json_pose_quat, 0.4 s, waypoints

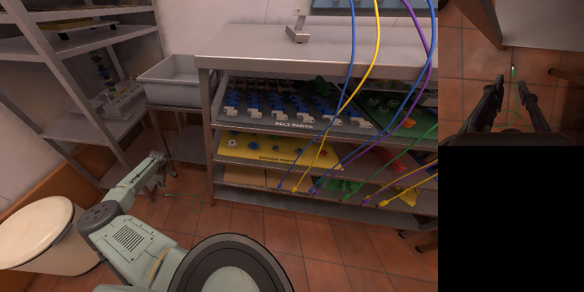R 640 433 177, -1 17 -99, 100 8 0, 28. Base. Head 10 45. Camera 236 14 971, 70 12 -71, 17 -99 0
{"arm": {"position": [0.640, 0.433, 0.177], "rotation": [0.063, -0.674, -0.734, -0.059], "gripper": 0.028}, "base": [0.000, 0.000, 0.000], "head": [0.173, 0.785]}

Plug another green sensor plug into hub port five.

{"arm": {"position": [0.640, 0.433, 0.111]}, "head": [0.172, 0.784]}
